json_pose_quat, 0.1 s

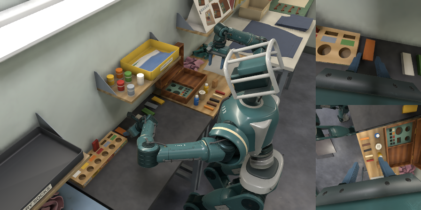R 311 -304 1082, 0 -1 -100, 100 -1 0, 58. L 574 186 840, 70 -4 -71, -6 -100 0, 41. Base. Camera -134 1045 1958, 40 -65 -65, -85 -52 0
{"right": {"position": [0.311, -0.304, 1.082], "rotation": [0.003, 0.709, 0.705, -0.001], "gripper": 0.058}, "left": {"position": [0.574, 0.186, 0.840], "rotation": [0.012, 0.924, -0.029, 0.382], "gripper": 0.041}, "base": [0.000, 0.000, 0.000]}

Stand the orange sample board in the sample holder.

{"left": {"position": [0.577, 0.186, 0.836], "rotation": [0.011, 0.924, -0.025, 0.382]}}
